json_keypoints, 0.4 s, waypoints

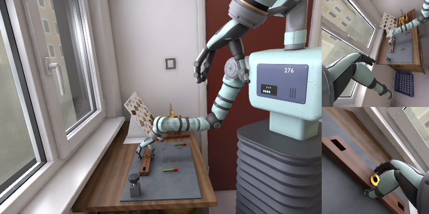R 467 -440 27, 0 0 -100, 89 -46 0, 52, tips 12 7 104, 18 71 105, 4 71 105. L 479 139 494, 0 0 -100, -34 94 0, 81, tips 13 10 103, 18 -89 104, 3 -90 105. Base. Camera 772 461 557, -40 -88 -27, -90 43 -8
{"right": {"points": [466.8, -440.0, 146.5, 434.9, -423.2, 26.6, 498.4, -456.3, 26.5], "thumb": [12.5, 7.0, 104.3], "index": [18.2, 71.0, 105.2], "middle": [3.6, 71.5, 105.3]}, "left": {"points": [479.4, 139.4, 614.2, 462.0, 186.8, 494.3, 496.3, 92.2, 494.1], "thumb": [12.7, 10.3, 103.3], "index": [17.8, -89.0, 104.3], "middle": [3.4, -89.5, 105.2]}, "base": [0.0, 0.0, 0.000]}

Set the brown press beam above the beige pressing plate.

{"right": {"points": [466.8, -440.0, 146.6, 446.9, -429.8, 26.6, 486.6, -450.0, 26.5], "thumb": [14.5, 32.3, 103.4], "index": [19.2, 61.6, 106.4], "middle": [2.9, 61.7, 108.5]}, "left": {"points": [479.8, 138.5, 613.9, 462.4, 185.9, 494.0, 496.7, 91.3, 493.8]}}
